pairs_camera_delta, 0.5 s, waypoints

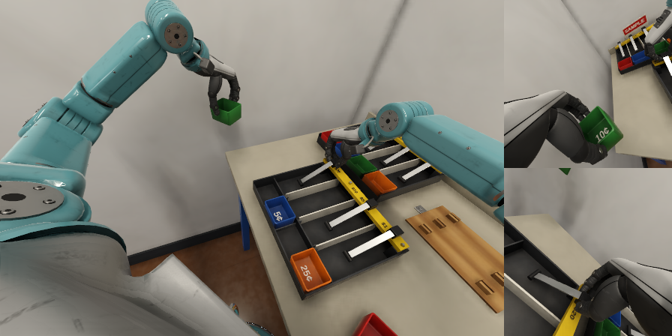R 248 -22 573, 2 71 71, -31 -67 68, 14, tips 15 31 124, 22 61 125, 4 61 125. L -76 -177 539, 0 69 72, -59 59 -56, 54, tips 16 -12 124, 21 -80 125, 4 -81 125. Base. Camera 486, 0 -69 -72

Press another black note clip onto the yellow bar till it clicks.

R: position x=+0 y=+5 z=+4 rotation rx=-0.2 ry=+0.0 rz=+0.0 grip=+5 thumb thumb_x=+0 thumb_y=-3 thumb_z=+0 index index_x=+0 index_y=+3 index_z=+0 middle middle_x=+0 middle_y=+2 middle_z=+0 | L: position x=+0 y=+0 z=+0 grip=-15 thumb thumb_x=+1 thumb_y=-11 thumb_z=-1 index index_x=+0 index_y=+7 index_z=+0 middle middle_x=+0 middle_y=+4 middle_z=-1
